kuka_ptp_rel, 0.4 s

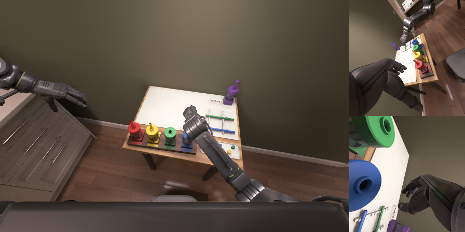R joints 10 12 -36 110 -21 -71 -15, 510 -102 1002, 43 -55 -72, 77 64 -3, 22, tips 13 22 105, 20 56 105, 5 57 105, -8 33 56, -18 33 50. L joints -49 98 42 95 130 -68 -73, 437 391 1168, 0 1 -100, -26 97 0, 81, tips 13 10 103, 18 -89 104, 3 -90 105, -11 -90 102, -24 -88 86. Torso joints 898. Base. Head 0 55. Camera 125 2 1557, 57 0 -82, 0 -100 0

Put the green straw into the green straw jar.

R: PTP_REL {A1 1.90, A2 1.00, A3 15.34, A4 -9.42, A5 14.16, A6 1.18, A7 7.48}
R: GRIP(22.7)
L: PTP_REL {A1 -0.03, A2 -0.07, A3 -0.03, A4 0.01, A5 -0.02, A6 0.03, A7 -0.07}
